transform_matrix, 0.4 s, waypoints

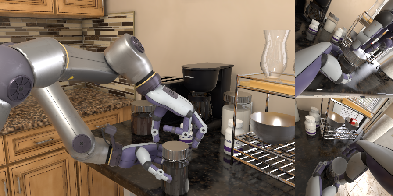R 602 -39 146, 6 12 -99, 81 -59 -2, 82, tips 16 2 137, 27 101 138, 6 101 138, -11 31 88. L 602 -37 57, 48 -81 -34, -87 -50 -2, 63, tips 16 -13 137, 26 -93 138, 6 -93 138, -15 -92 134. Camera 253 -624 413, 41 88 -23, 91 -42 0
right matrix: 0.585 0.808 0.064 0.602 0.799 -0.589 0.122 -0.039 0.136 -0.021 -0.990 0.146; gripper: 0.082; thumb: 0.016 0.002 0.137; index: 0.027 0.101 0.138; middle: 0.006 0.101 0.138; ring: -0.011 0.031 0.088
left matrix: 0.152 -0.866 0.476 0.602 -0.300 -0.500 -0.813 -0.037 0.942 -0.019 -0.335 0.057; gripper: 0.063; thumb: 0.016 -0.013 0.137; index: 0.026 -0.093 0.138; middle: 0.006 -0.093 0.138; ring: -0.015 -0.092 0.134

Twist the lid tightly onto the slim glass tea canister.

right matrix: 0.405 0.909 0.098 0.600 0.858 -0.415 0.301 -0.038 0.315 -0.038 -0.948 0.156; middle: 0.005 0.101 0.138
left matrix: 0.156 -0.865 0.477 0.602 -0.296 -0.502 -0.813 -0.037 0.942 -0.015 -0.334 0.056; gripper: 0.048; thumb: 0.018 -0.043 0.131; index: 0.026 -0.075 0.136; middle: 0.005 -0.084 0.137; ring: -0.016 -0.087 0.133
